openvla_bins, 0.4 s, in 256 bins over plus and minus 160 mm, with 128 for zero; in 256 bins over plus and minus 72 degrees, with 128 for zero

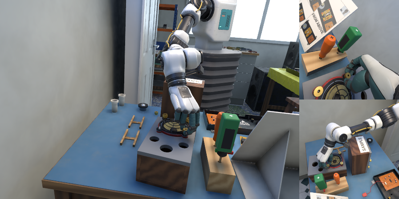R 115 94 655, -7 93 37, 40 37 -84, 14, tips 15 34 123, 24 63 125, 6 63 124, -10 43 56, -22 42 51. Base. Camera 456, 7 -93 -36

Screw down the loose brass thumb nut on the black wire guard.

128 128 128 128 124 126 36 128 128 128 128 128 128 128 128 128 128 128 128 128 128 128 128 128 128
